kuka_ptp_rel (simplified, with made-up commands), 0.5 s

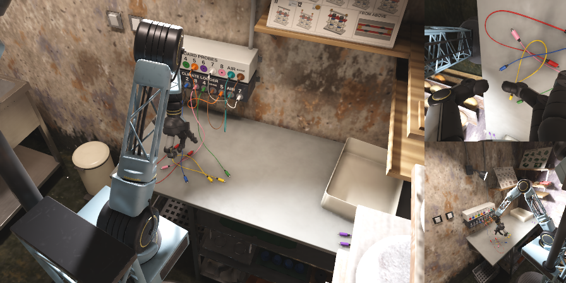R joints -8 33 18 117 -16 54 28, 506 174 150, -29 -19 -94, 94 14 -32, 24, tips 0 -25 158, 30 125 157, 0 23 160, -30 123 159. Torso joints 594. Base. Camera -249 -486 1239, 59 37 -72, 52 -85 -2

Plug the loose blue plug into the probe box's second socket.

PTP_REL {A1 -6.10, A2 -5.28, A3 -12.64, A4 12.91, A5 1.73, A6 -24.63, A7 28.91}
GRIP(24.0)
